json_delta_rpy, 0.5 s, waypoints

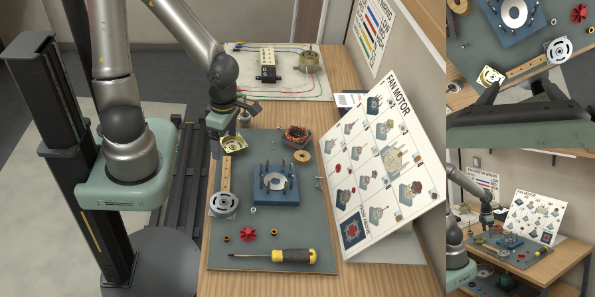R 300 5 124, 1 -1 -100, -38 -93 1, 92. Base. Camera 342 -717 802, -5 72 -69, 100 5 -2

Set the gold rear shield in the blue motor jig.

{"arm": {"position": {"x": 24.4, "y": 98.4, "z": -38.7}, "rotation": {"roll": 0.3, "pitch": -0.3, "yaw": 46.1}}, "base": {"forward": 0.0, "left": 0.2, "turn_left": 0.0}}
